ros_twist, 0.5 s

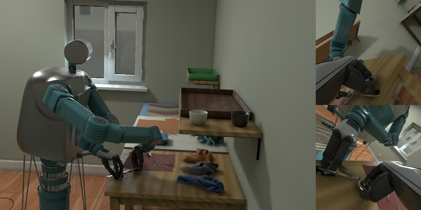R 462 -179 35, -4 7 -100, -54 84 8, 27, tips 15 26 125, 21 68 126, 4 68 125. L 371 -257 22, 41 -21 -89, -81 36 -46, 0, tips 15 -39 124, 21 -53 125, 5 -55 124. Base. Camera 613 -1930 710, -4 98 -21, 100 4 4

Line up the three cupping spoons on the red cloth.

right_twist: {linear: {x: 0.000, y: -0.002, z: -0.028}, angular: {x: -0.02, y: 0.00, z: 0.00}}
right_gripper: {position: 0.027}
right_thumb: {thumb_x: 0.000, thumb_y: 0.000, thumb_z: 0.000}
right_index: {index_x: 0.000, index_y: 0.000, index_z: 0.000}
right_middle: {middle_x: 0.000, middle_y: 0.000, middle_z: 0.000}
left_twist: {linear: {x: 0.000, y: 0.000, z: 0.000}, angular: {x: 0.00, y: 0.00, z: 0.00}}
left_gripper: {position: 0.000}
left_thumb: {thumb_x: 0.000, thumb_y: 0.000, thumb_z: 0.000}
left_index: {index_x: 0.000, index_y: 0.000, index_z: 0.000}
left_middle: {middle_x: 0.000, middle_y: 0.000, middle_z: 0.000}
cmd_vel: {linear: {x: 0.000, y: 0.000}, angular: {z: 0.000}}
